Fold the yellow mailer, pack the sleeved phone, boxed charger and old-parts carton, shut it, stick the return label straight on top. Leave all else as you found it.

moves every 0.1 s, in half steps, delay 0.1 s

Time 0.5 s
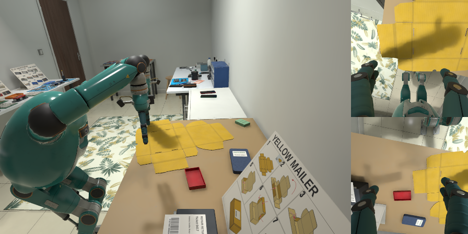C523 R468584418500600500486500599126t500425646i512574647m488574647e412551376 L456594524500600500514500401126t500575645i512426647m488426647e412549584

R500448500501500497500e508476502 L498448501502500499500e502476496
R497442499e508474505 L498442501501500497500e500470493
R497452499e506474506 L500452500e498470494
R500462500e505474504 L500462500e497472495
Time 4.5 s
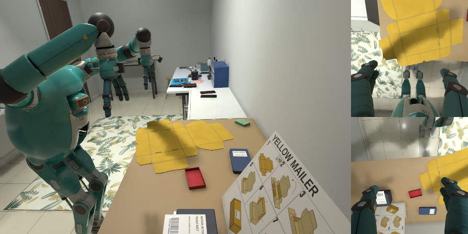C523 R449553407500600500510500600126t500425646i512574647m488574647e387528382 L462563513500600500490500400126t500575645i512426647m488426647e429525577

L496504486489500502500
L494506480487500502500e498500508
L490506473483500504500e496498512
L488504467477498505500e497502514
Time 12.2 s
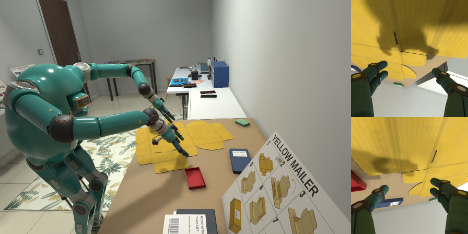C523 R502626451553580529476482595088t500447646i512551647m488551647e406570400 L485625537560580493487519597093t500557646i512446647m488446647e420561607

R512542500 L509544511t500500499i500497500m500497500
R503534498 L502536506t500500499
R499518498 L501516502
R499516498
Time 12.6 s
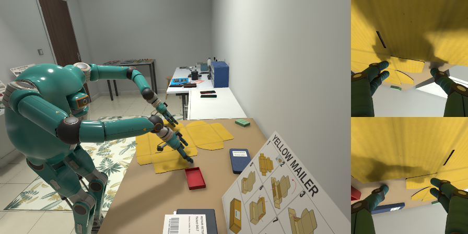C523 R506634451554579528476483595087t500447646i512551647m488551647e408574405 L489634540561579493488518598087t500553646i512449647m488449647e420565607

hold
Rt500499500
R489512502t500498500e498498489 L493512500
R474508505 L484510501
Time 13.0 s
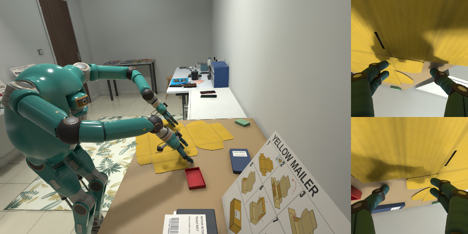C523 R506634450554579527476484596086t500448646i512551647m488551647e408574405 L489634540561579494488517598087t500552645i512449647m488449647e420565606

R455506501t500499500 L475506502t500502501
R437506495 L471504502e491494515
R431506493 L476504499t500503500
R430506491 L482506498t500503500
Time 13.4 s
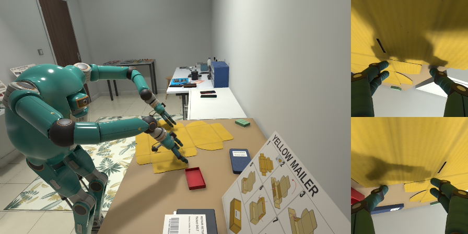C523 R498634451554579527475484596088t500446645i512551647m488551647e404573397 L485634540561579493488517598086t500552646i512449647m488449647e419565608

R430506491 L488506496t500503500
R431506493 L487506494
R428506492 L487506494t500502500
R428506492 L487506494
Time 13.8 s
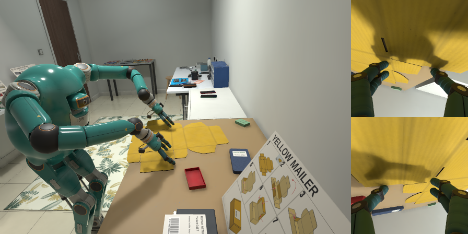C523 R484634449554579528475484595088t500446645i512551647m488551647e395572388 L483634539561579493488518598089t500554646i512449647m488449647e419565609

R430506491t500501500 L487506494
R430506491 L487506492
R438506493 L488506493t500499500
R453506497 L487506494
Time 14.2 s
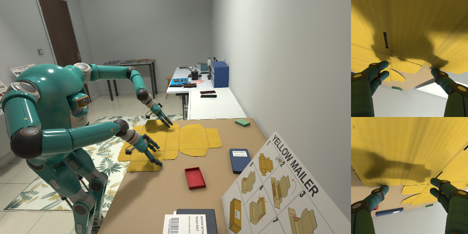C523 R470634448554579528475483595087t500447645i512551647m488551647e387571380 L481634538561579493488518598090t500555646i512449647m488449647e419565609

R471506500t500499500 L483506497
L476506496
R493506500 L477506498t500499500
L487506502t500499500
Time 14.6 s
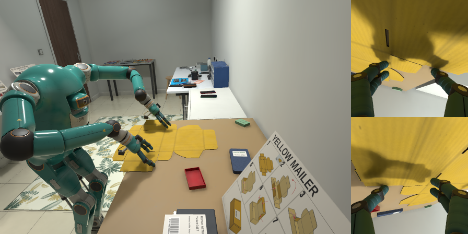C523 R463634448554579528475483595087t500447645i512551647m488551647e383570378 L478634537561579493488518598089t500554645i512449647m488449647e418565609

L494506502t500499500
R497506499t500500501 Lt500499500
hold
R491490508501502504500 L501488504495498503500t500509500i500491500m500491500
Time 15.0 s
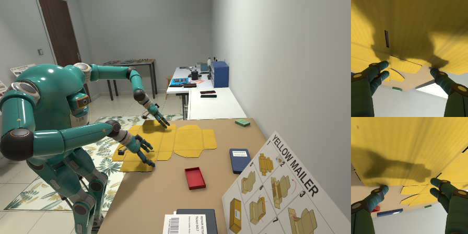C523 R463634448554579528475483595088t500447645i512551647m488551647e383570378 L476634538561579493488518598087t500553645i512449647m488449647e418566610

R478464524501506504500 L508454516489494505500t500522499i500482500m500482500
R462454548498510504500 L519436521483490506500t500522499
R445476569494512506500 L522450512475486509500t500513500i500486499m500486499
R435498580493514507500e543530541 L527472501472482511500t500505500
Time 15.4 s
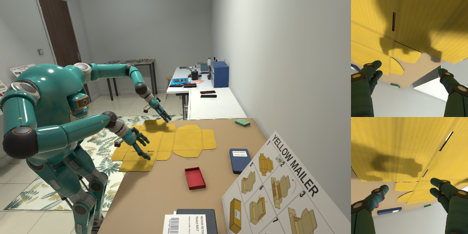C523 R457627455553581524481484597088t500447646i512551647m488551647e385569379 L479625541558581489482526595124t500573645i512432647m488432647e416560613

R435504583492516505500t500500499e552536554 L531480499470482512500
R435504583493514507500 L531482499470482512500t500499500
R433504584493514507500 L527488501472482511500t500499500
R434504586493516507500 L529488500471482510500
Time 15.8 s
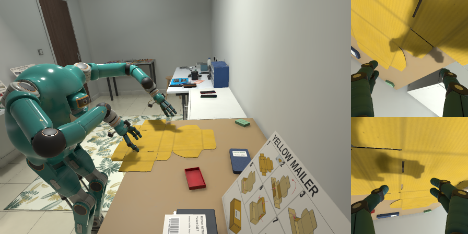C523 R443628473551585514492489599088t500447645i512551647m488551647e396577390 L485620540553582478466544583126t500574645i512427646m488427646e415559615

R434504586493516507500 L529490500471482510500
R439512578492514505500 L528490503470482512500
R447528568493512504500 L528490503470484512500e499500503
R462532548496508505500 L529490505472484511500
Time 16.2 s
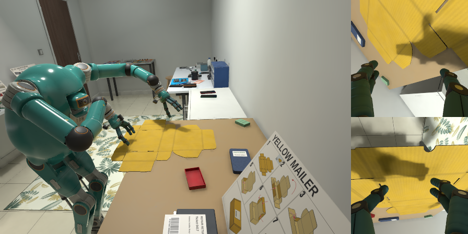C523 R429630491549587503504494600088t500447645i512551647m488551647e407587413 L491618540549581467451557566126t500574645i512427646m488427646e414560616

R483518521 L529492508472482511500
L530492509471482510500
L527498511471482510500
L525500512472482511500
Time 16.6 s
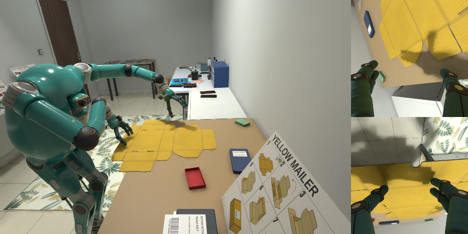C523 R426633495547588501507495600088t500447645i512551647m488551647e408592422 L498616542548576456438564545126t500574645i512427646m488427646e414561616

L523500514470482512500
L523502514471482510500
L521504515471482510500
L521506515472482511500
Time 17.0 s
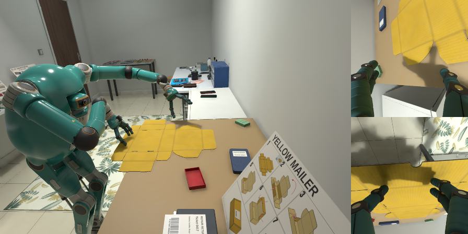C523 R426633495547588501506495600088t500447645i512551647m488551647e408592422 L503616544548569446428566521126t500574645i512427646m488427646e413565616

L521508515472482511500
L520508513472484511500
L519510514470482512500
L516512513469482511500
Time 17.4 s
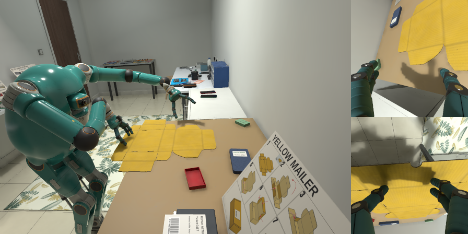C523 R426633495547588501506495600088t500447645i512551647m488551647e408592422 L508617547549561438421561497126t500574645i512427646m488427646e412571616

L516512513471482510500
L518512512472482511500
L515512512472482511500e495524492
L514516510472482511500e493526493
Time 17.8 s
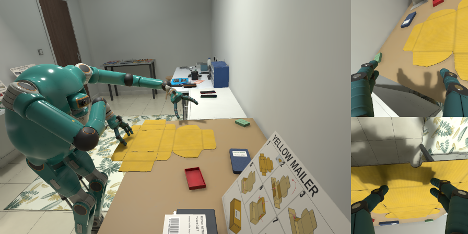C523 R426633495547588501506495600088t500447645i512551647m488551647e408592422 L511619550553551433418550473126t500574645i512427646m488427646e410578614

L514516510471482510500e493530490
L510522508470482512500e492536488
L513516508472482511500e491534487
R500510500 L510524505472482511500e492538484
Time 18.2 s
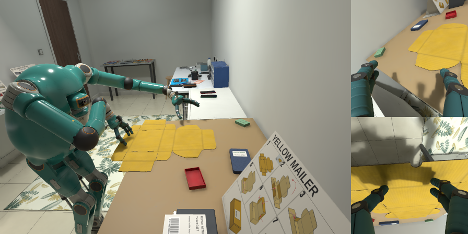C523 R426633495547588501506495600088t500447645i512551647m488551647e408592421 L514622552559541430419534452126t500574645i512427646m488427646e409584612

R502526499 L512526504471482510500e493538478
R502536499 L516534499475484509500
R502540499 L521548491484490505500
R500534500 L516544470492496503500
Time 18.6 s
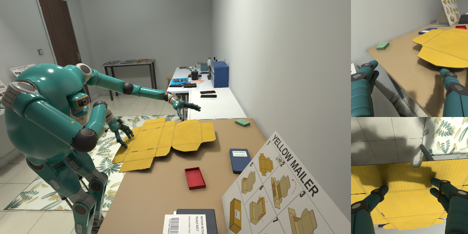C523 R426639495547588501506495600088t500447645i512552647m488551647e407593421 L517629552564532431424518438126t500574645i512427646m488427646e408592607

Rt500500501 L506522443
R500502500 L498502427
L494500421
R500494500 L496500438
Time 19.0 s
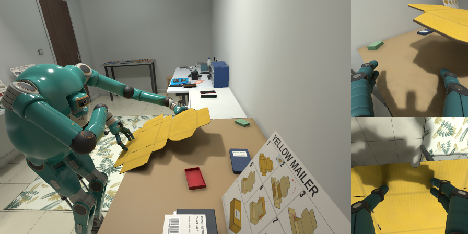C523 R426642495547588501506495600088t500446646i512552647m488551647e406595421 L518633539565531430424516436126t500574645i512427646m488427646e410597599

R502478499 L498500471
R516458499501500494500
R539444498502500484500
R557450496501500476500
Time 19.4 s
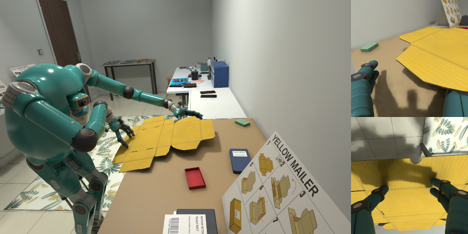C523 R428635495550587502506495600088t500447646i512552647m488551647e407593421 L518633533565531431424516436126t500574645i512427646m488427646e411597597

R571470495501500468500
R575488494501500466500
R575494494502500463500e504488488
R562510496502500470500
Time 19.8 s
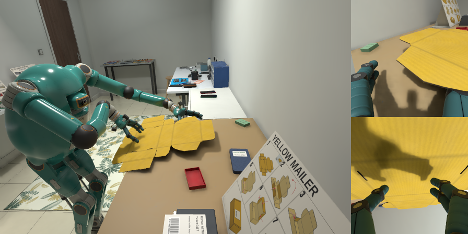C523 R444629494569573502505493600088t500447646i512552647m488551647e409588419 L518633533565531431424516436126t500574645i512427646m488427646e411597597

R543534496501500483500
R525542498500500493500
R514538500 Lt500500501
R507530500t500501500
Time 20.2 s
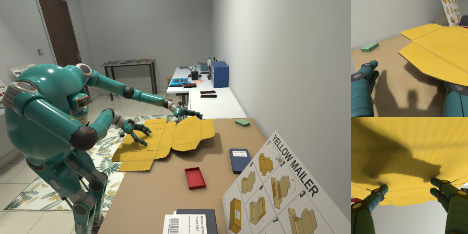C523 R453634493577563502504492600089t500446646i512551647m488551647e408589418 L518633534565531431424516437126t500574645i512427646m488427646e411597597

Rt500502500i500501500
R502522499
hold
Rt500503500i500501501
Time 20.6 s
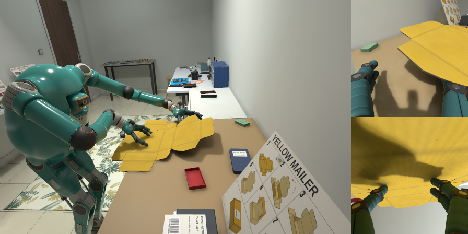C523 R453635493578563501504492600089t500445645i512551646m488551647e408590418 L517633533565531431424516437126t500574646i512427646m488427646e411598597

L506492494501508502500t500493499i500509500m500509500
L507478486503522505500t500489499i500512500m500512500
Rt500504501 L504468481504530507500t500490499i500512500m500512500
Ri500502501 L500464478506534506500t500492500i500511500m500511500
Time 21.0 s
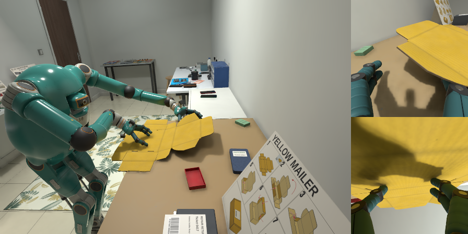C523 R453635493578563502504492600089t500445645i512551646m488551647e408590418 L518630531557533425418516445112t500565646i512436647m488436647e413596595

Rt500505501 L492464477506536506500t500493500i500512500m500512500
Rt500505501 L487460477508534505500t500494500i500512500m500512500
L479460478508534502500t500494499i500504500m500504500
Ri500502501 L471460478508534502500t500494499i500504500m500504500e526454485
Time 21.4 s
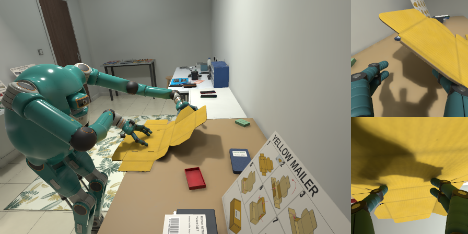C523 R454635493578563502504492600089t500446645i512552646m488551647e408590418 L515623527535538414406518470090t500556646i512450647m488450647e421587588

Rt500505501 L467464479511534502500t500495500i500500499m500500499
Rt500506501 L464466478513532498500t500497501i500508500m500508500
L460476479513532498500t500485500i500517499m500517499
L454480477514532500500t500472497i500525498m500525498
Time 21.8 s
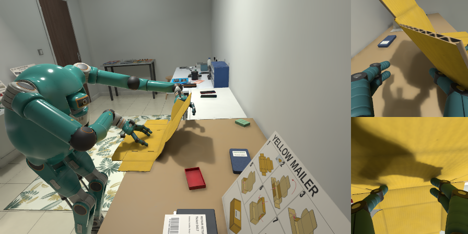C523 R454635493578563502504492600089t500446645i512552647m488551647e408590418 L506615523513545412402521496079t500550646i512454646m488454646e425578586

Rt500506502 L444484477517532496500t500502499i500495500m500495500
L434490479517530494500t500512500
Rt500506501 L429502482518526491500t500522500i500484501m500484501
Rt500507501i500502500 L428512485518522484500t500515499
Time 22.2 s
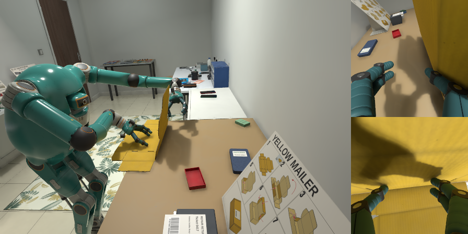C523 R453635493578563501505492600088t500446646i512552647m488551647e408590418 L495611519496553416405524519065t500541646i512459647m488459647e426575589

L435518488515520476500t500510499e473500558
Ri500502500 L441526491514518474500t500507499
L452532493511514476500t500505499
L464532492509510480500t500503499
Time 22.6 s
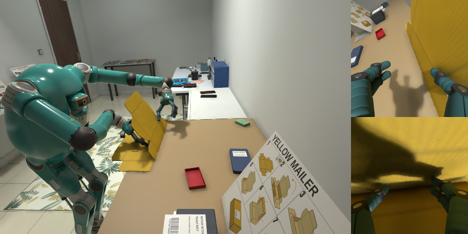C523 R453635493578563501505493600088t500447646i512552647m488551647e408590418 L478615516494565425415537539084t500553645i512453647m488453647e421575601

Rt500506500 L472532494509508485500t500502500
L475534495508508487500t500501500
L482530498506506491500t500501501
L490524499
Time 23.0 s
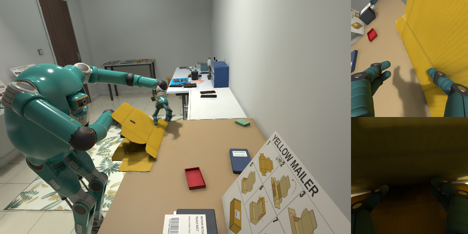C523 R454635493578563501505492600088t500447645i512552646m488551647e408590418 L472621515498570429423544546076t500546645i512453647m488453647e418576605

Lt500510501
Rt500507501
Ri500501501 Lt500514500
L503514508501504494500t500495501i500508500m500508500
L509514528505510482500t500490501i500512500m500512500
